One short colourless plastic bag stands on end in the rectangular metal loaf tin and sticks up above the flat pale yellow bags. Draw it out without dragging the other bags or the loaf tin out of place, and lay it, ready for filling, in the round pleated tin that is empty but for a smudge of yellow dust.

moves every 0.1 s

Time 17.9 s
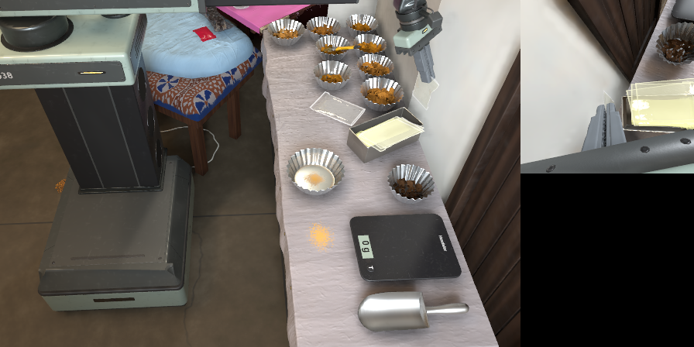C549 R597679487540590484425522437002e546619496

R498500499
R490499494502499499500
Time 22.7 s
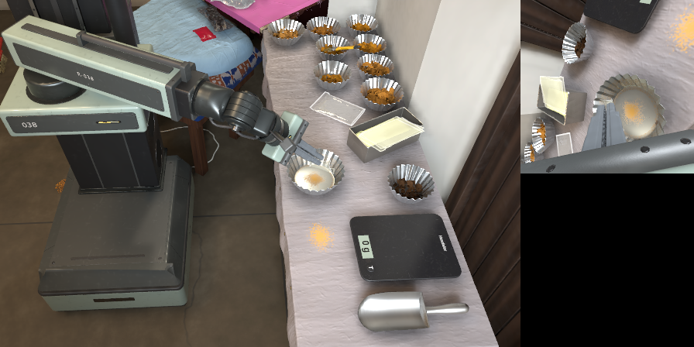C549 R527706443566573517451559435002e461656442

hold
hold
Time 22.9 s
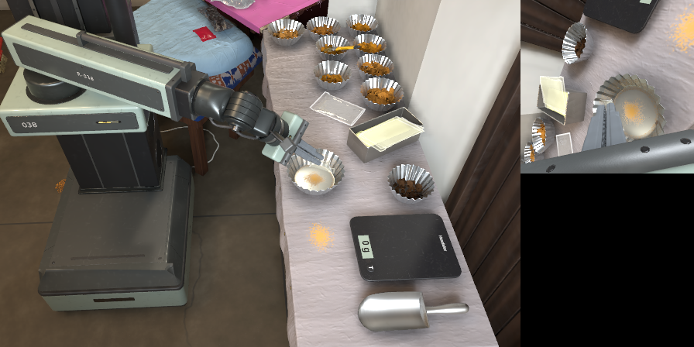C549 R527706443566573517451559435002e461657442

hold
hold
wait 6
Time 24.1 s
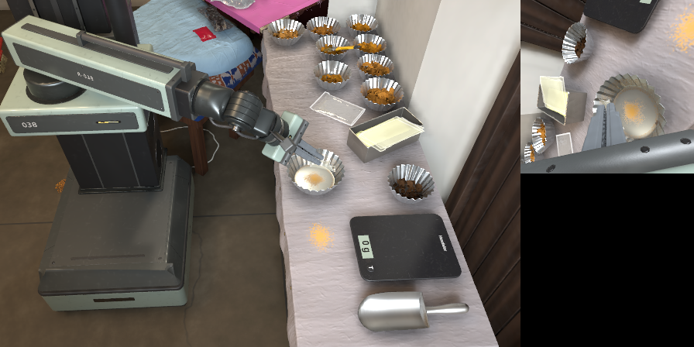C549 R527706443566573517451559435002e461656442

hold
hold
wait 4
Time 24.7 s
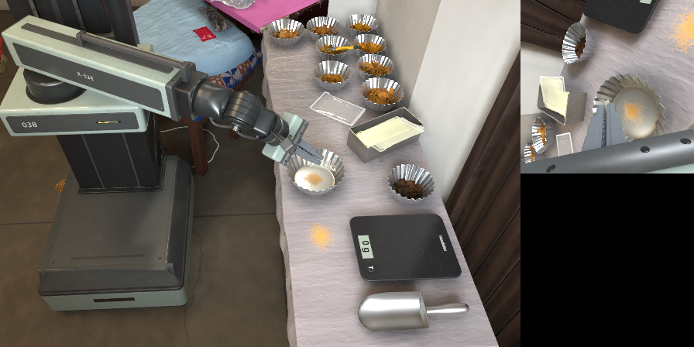C549 R527706443566573517451559435002e461656442

hold
hold
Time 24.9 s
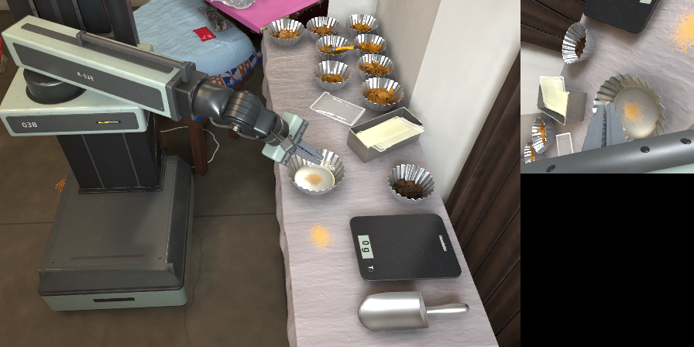C549 R527706443566573517451559435002e461656442

hold
hold
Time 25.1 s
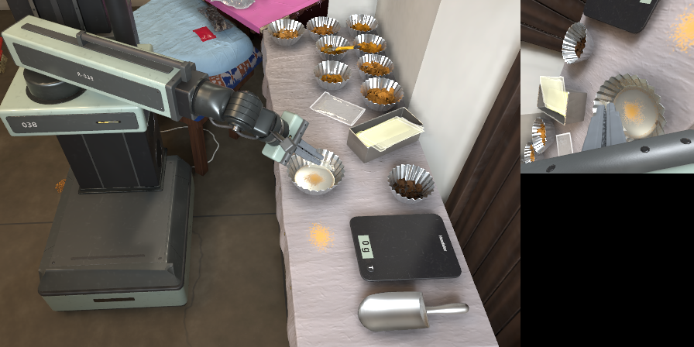C549 R527706443566573517451559435002e461656442

hold
R499503499498500502500
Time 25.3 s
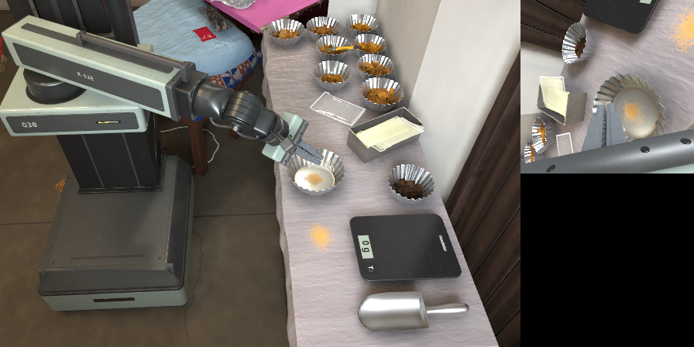C549 R527706443566574517451558435002e461656442

R498508498495500504500
R497512497493500507500
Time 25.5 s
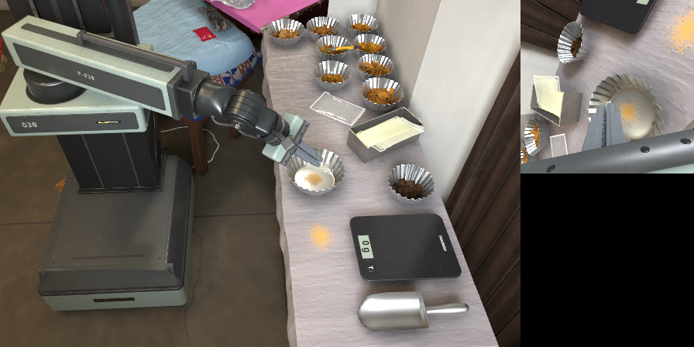C549 R527708443563576514449554433002e462656443

R496514496491500508500
R496514496490500509500
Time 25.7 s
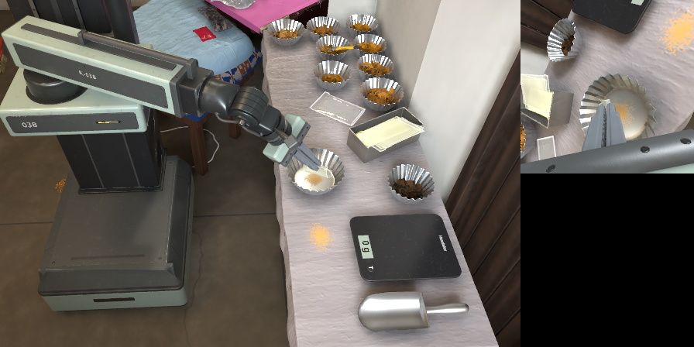C549 R526711442558581508446546429002e464656445

R496513496490500509500
R496513495490500510500
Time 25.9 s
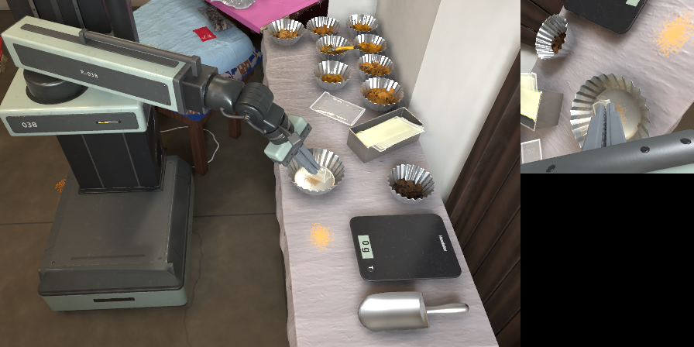C549 R525713441554584504444540427002e466656447

R495511495490500510500
R496508497493501507500
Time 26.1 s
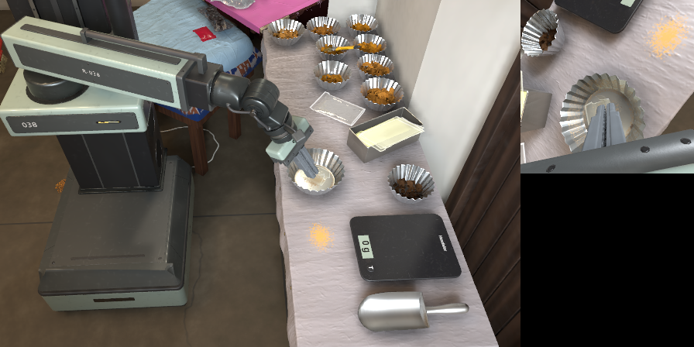C549 R524716440547588497441528424002e469656450

R497504498495501505500
R499502499
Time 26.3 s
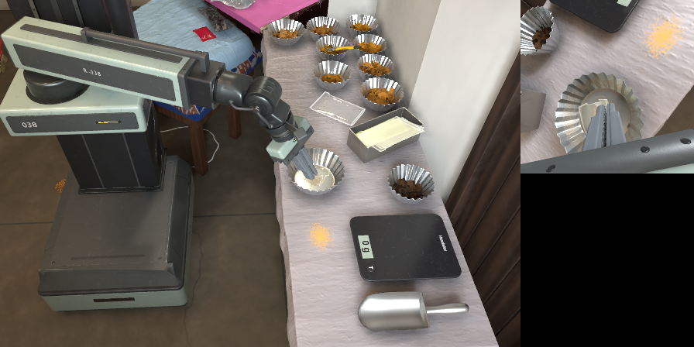C549 R524716439544589494440524424002e471656451

hold
hold
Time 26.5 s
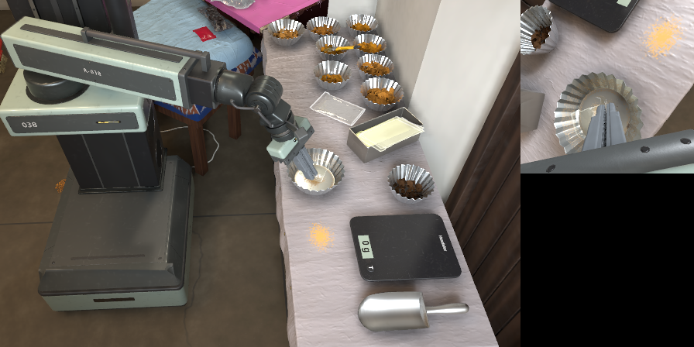C549 R524716440544590493440524424002e471656452

R500500500
hold
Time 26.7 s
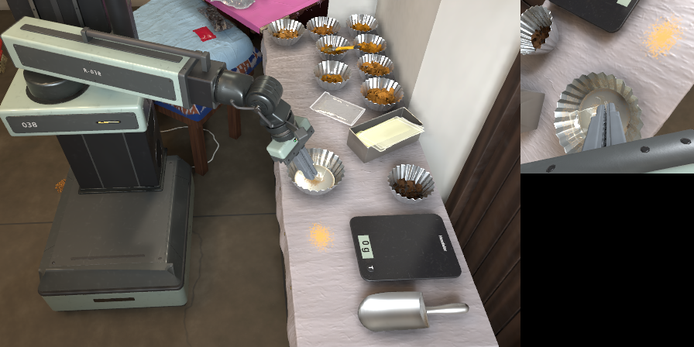C549 R524716440544590494440524424002e471656452

hold
hold
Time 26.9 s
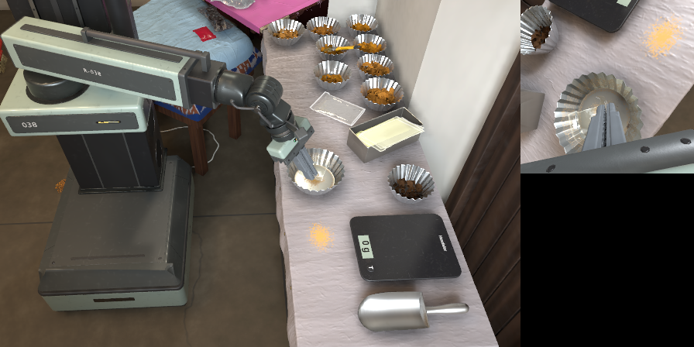C549 R524716440544590494440524424002e471656452

R500500500500500500522
hold
hold
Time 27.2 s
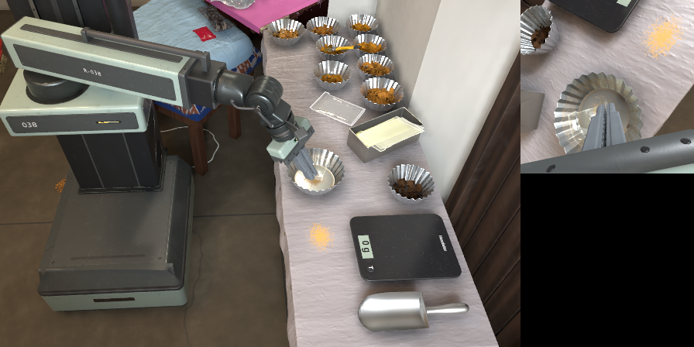C549 R524717440544590494440524424002e471656452

hold
hold
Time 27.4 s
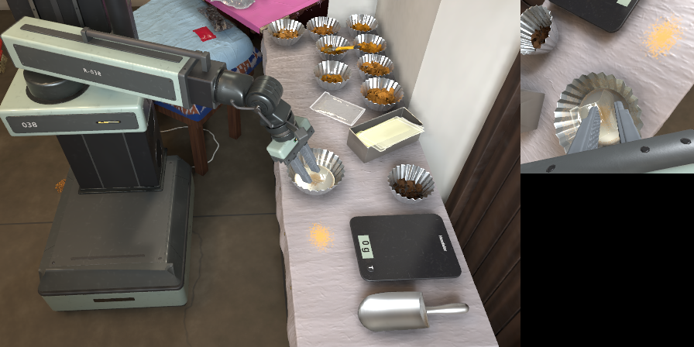C549 R524717440544590494440524424024e471656452

hold
hold
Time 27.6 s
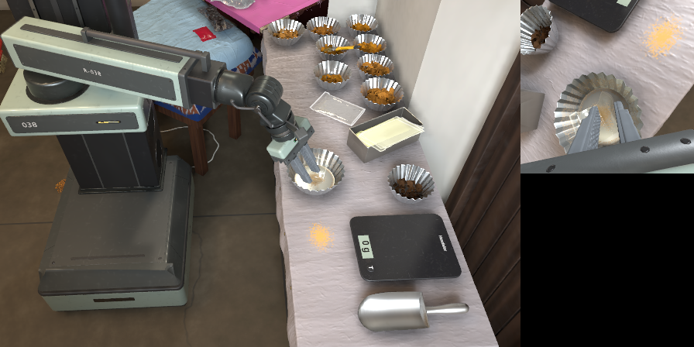C549 R524716440544590494440524424024e471656452

hold
hold
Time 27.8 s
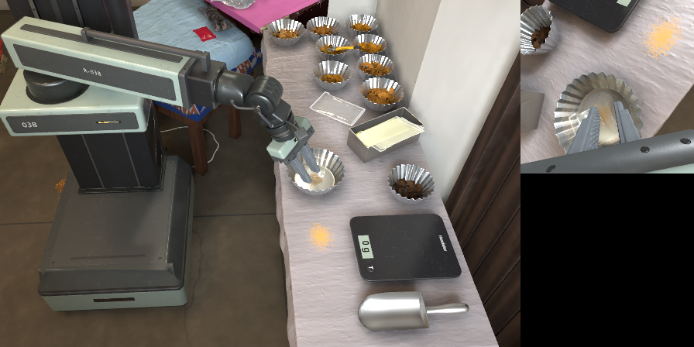C549 R524716440544590494440524424024e471656452

hold
hold
hold
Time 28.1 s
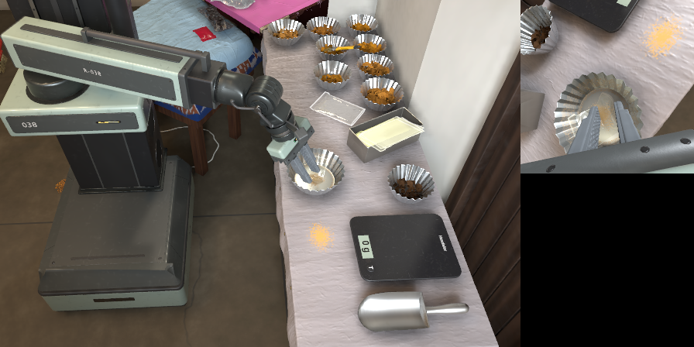C549 R524716440544590494440524424024e471656452

R500496500e500496499
R500489500e500490499
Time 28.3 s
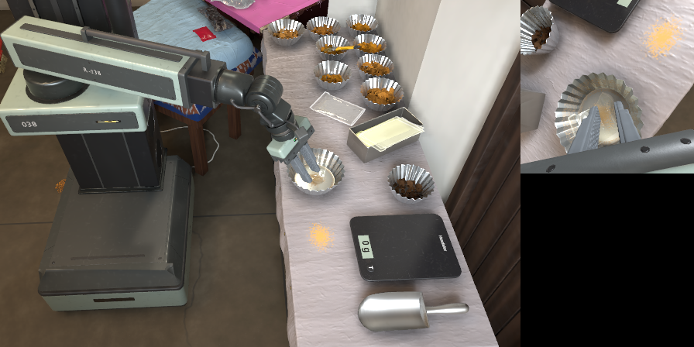C549 R524716440544590494440524424024e471656452

R500482500e500482499
R500475500e498479500
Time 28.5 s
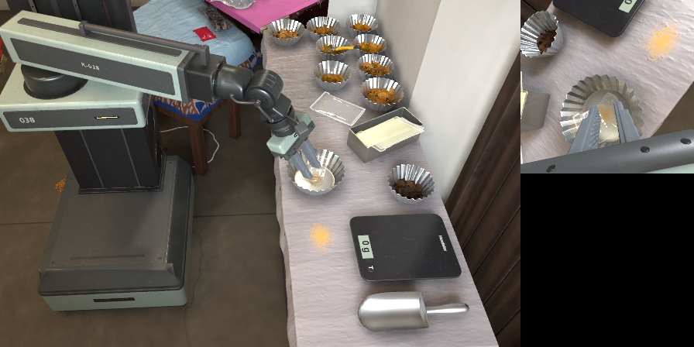C549 R524711440544590494440524424024e471653452

R500470500e495477500
R500470500e496477500
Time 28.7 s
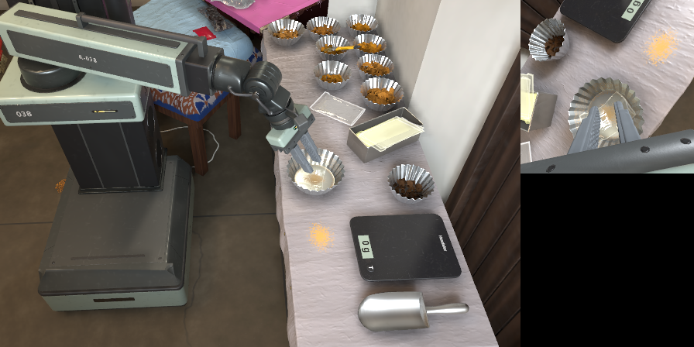C549 R524706440546589493440525424024e470647452

R500472500e499477500
R500474500e500477499
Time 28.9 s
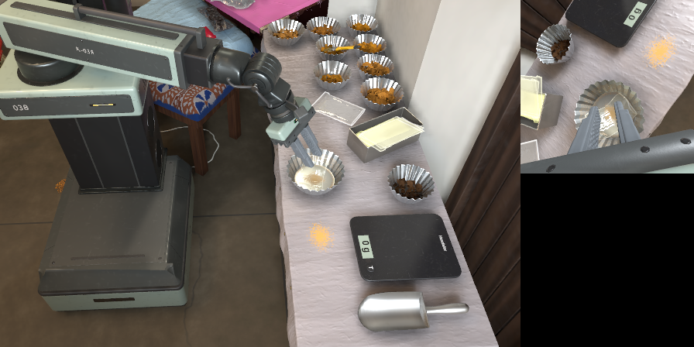C549 R524701440546589493440525424024e470642452

R500473500e500477499
R500473500e500477500
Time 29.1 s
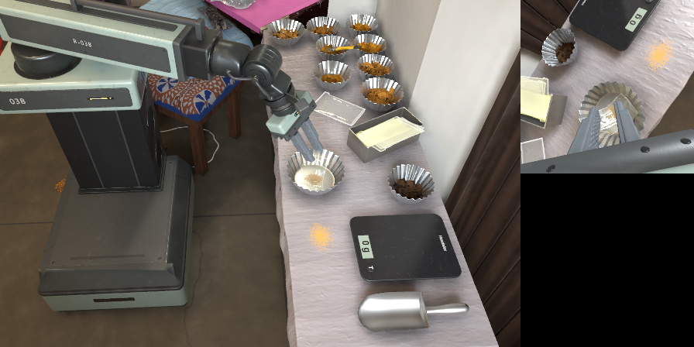C549 R524696440546589493440525424024e470638452

R500474500e501477499
R500479500e504477499
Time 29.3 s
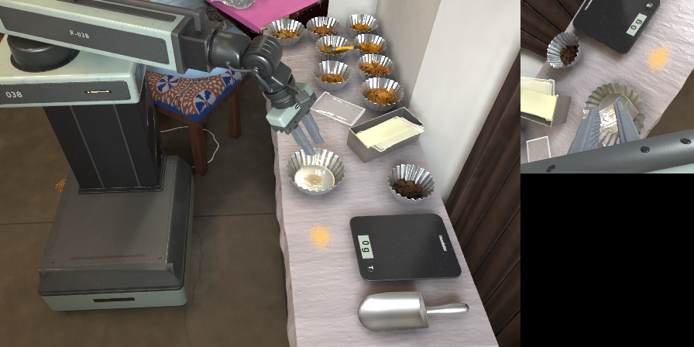C549 R524691440545589493440525424024e470633452

R500487500e504485499
hold
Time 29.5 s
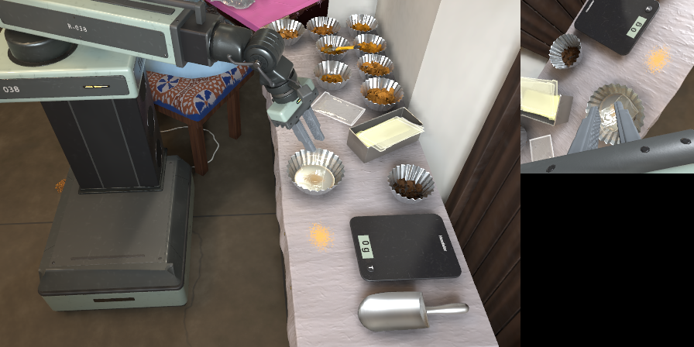C549 R524689440544590494440524424024e471629452

hold
hold
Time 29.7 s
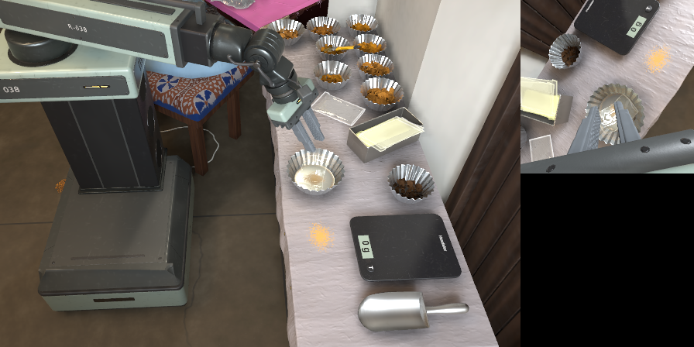C549 R524689440544590494440524424024e471629452

hold
hold
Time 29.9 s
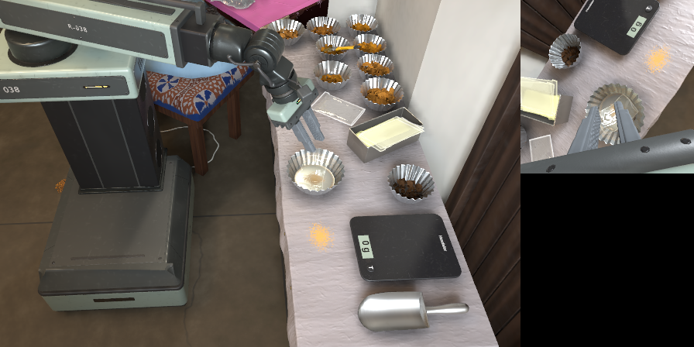C549 R524689440544590494440524424024e471629452

hold
hold
